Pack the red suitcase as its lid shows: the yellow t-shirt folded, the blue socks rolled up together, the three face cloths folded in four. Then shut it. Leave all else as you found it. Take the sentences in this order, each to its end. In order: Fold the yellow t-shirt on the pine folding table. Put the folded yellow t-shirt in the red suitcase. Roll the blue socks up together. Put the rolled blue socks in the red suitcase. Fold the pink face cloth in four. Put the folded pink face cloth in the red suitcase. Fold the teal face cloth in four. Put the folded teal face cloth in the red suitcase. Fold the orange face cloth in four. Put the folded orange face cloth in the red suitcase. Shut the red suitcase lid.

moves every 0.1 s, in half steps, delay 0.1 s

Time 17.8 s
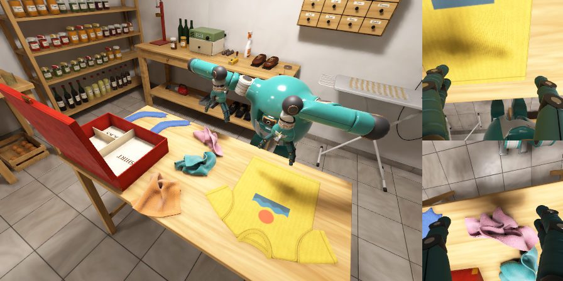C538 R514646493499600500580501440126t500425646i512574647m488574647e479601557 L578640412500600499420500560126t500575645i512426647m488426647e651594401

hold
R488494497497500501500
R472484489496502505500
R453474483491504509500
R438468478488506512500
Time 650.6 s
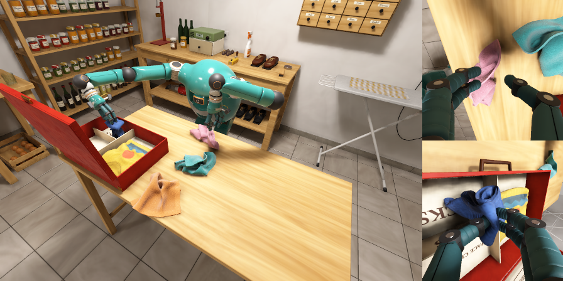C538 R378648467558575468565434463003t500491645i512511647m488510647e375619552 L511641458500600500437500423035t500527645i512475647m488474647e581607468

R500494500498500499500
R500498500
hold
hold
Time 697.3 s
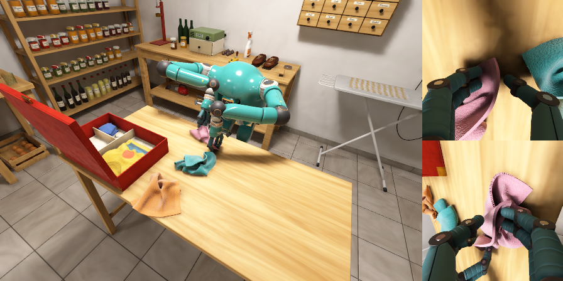C538 R493661486475582448534557575024t500479645i512520646m488520647e437601538 L514670452500600502446502416031t500524645i512477647m488477646e588620455

R499502497498498499500t500505500i500496500m500495500 L498494495516500490500t500496500i500505500m500504500
R499502497t500505500i500496500m500495500 L497496496516500490500t500496500i500505500m500504500
Rt500504500i500496500m500495500 L497498496514500489500t500496500i500505500m500504500
R500502500t500505500i500495500m500495500 L500500496514500489500t500496500i500505500m500504500
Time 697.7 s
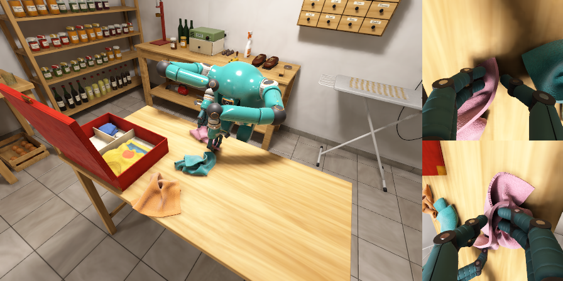C538 R493661486476582447534558574013t500485645i512515646m488515647e437602539 L513669452507599512447514416021t500520645i512482647m488481646e584620455

Rt500505500i500495500m500495500 L500502496513500491500t500496500i500505500m500504500e474496503
R500502500t500505500i500495500m500495500 L497504496512500492500t500496500i500505500m500504500
Rt500505500i500495500m500495500 L498502499509500495500t500496500i500505500m500504500e483492503
Rt500505500i500495500m500494500 Lt500496500i500506499m500504500
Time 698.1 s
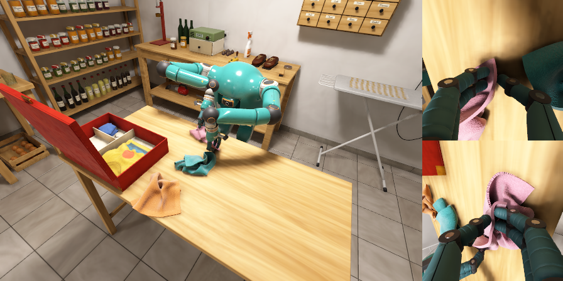C538 R493662486476582447534558574001t500491646i512509647m488509647e437602539 L513670451514597522448526419009t500514645i512489647m488487646e577620457

Rt500505500i500495500m500494500 Lt500496500i500506499m500504500
Rt500506499i500494499m500493499 Lt500496500i500505500m500504500
Rt500502499i500493499m500492498 Lt500496500i500504500m500505500
Ri500492499m500495498 Lt500496500i500505500m500505500
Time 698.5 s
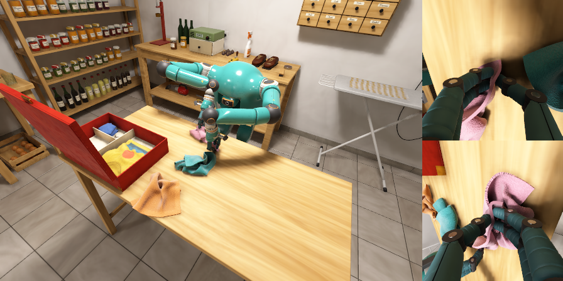C538 R493662486476582447534558574000t500490647i512507648m488507649e437602539 L513670451514597522448526419000t500510645i512494647m488491646e577619457

Rt500509496i500494497m500492496 Lt500495500i500506500m500505500
Rt500520490i500487493m500485492 Lt500495500m500505500
Rt500529483i500480488m500478488 Lt500498499m500506500
Rt500530482i500478488m500476487 Lt500496498i500505498m500502499
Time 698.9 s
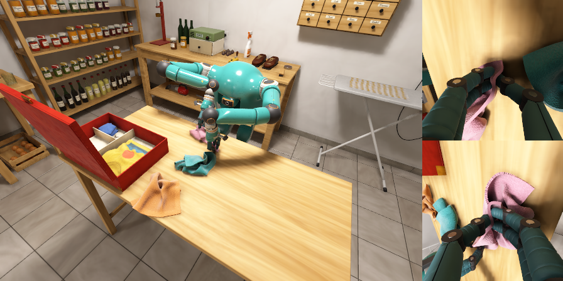C538 R493662486476582447534558574000t500492646i512505647m488505647e437602539 L513670451514597522448526419000t500510647i512496649m488495648e577619457

Ri500479488 Lt500485493i500513494m500510495
Lt500475487i500520489m500517491
Lt500470482i500525486m500522488
hold
Lm500521488
R498496499503502499500 L500494500
R493484501506502496500 L499482502497502501500
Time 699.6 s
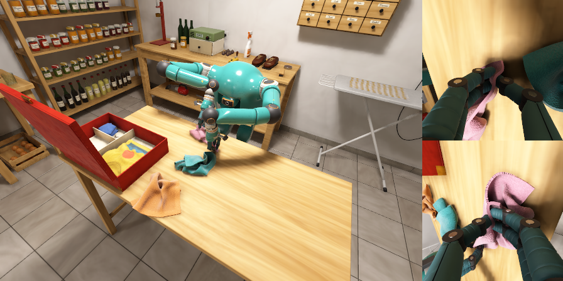C538 R493662486476582447534558574000t500493646i512505647m488504647e437602539 L513670451514597522448526419000t500507646i512497648m488496647e577619457

R489472504509504495500 L499468506496502503500
R487462505511506494500 L499456511495504502500e505462503
R484456506514506493500 L499448511495504502500e505452504
R480454506514506493500 L498446510494502504500
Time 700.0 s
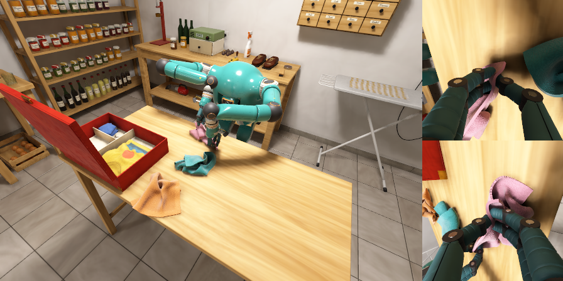C538 R491657486477585453538552577000t500493646i512504646m488504647e435599541 L513664452513597519446523419000t500507646i512497648m488496647e578615457

R480454504515504492500 L497448512494502504500
R479456503513502491500 L496450514494500504500e501460507
R476456504512502492500 L495448515494500504500e504450511
R473456505514502493500 L495448515494500504500
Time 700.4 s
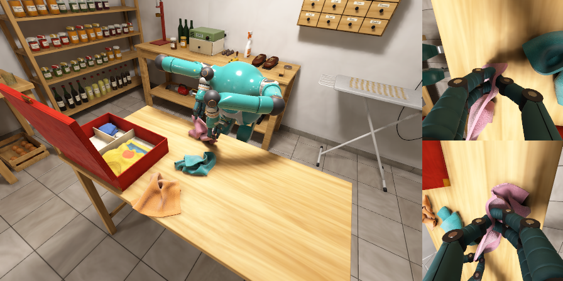C538 R487647488481591463543541580000t500493646i512504646m488504647e433595546 L512652455510598515445518419000t500507646i512497648m488496647e579606458

R472454503514502493500 L495448515496498505500
R473456501512502492500 L493450515496498505500
R473456501514502493500e498482514 L492448516494500504500
R473456501514502493500 L492448516494500504500e498460514
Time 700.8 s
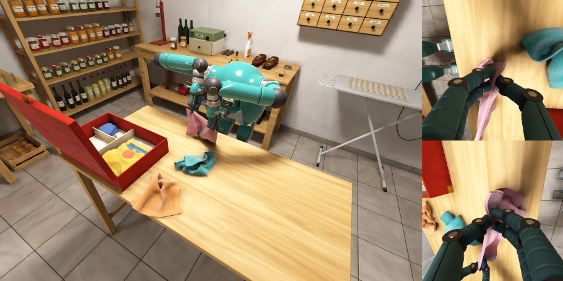C538 R481637488485595473546531583000t500493646i512504646m488504647e431592550 L511641458507599511445513417000t500507646i512497648m488496647e580599460

R476454500512502492500 L493448515494498504500e499454517
R478454501512502492500 L494448513496496503500
R478454501511500494500 L492448512496496503500
R478456499511500494500 L493450510496496503500e495462520
